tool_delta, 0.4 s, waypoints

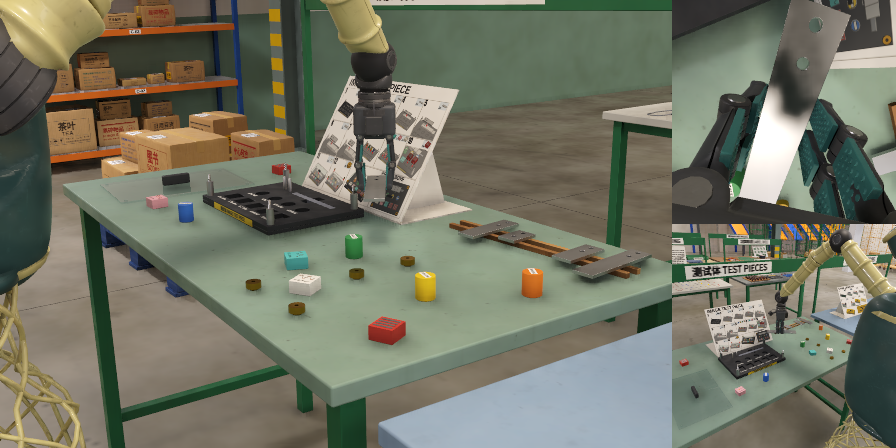R 68 357 1576, 0 100 -1, 100 0 -8, 40. Base. Camera 466, -1 27 96, 100 3 0

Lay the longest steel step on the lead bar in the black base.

R611407497501500460461 B500500500
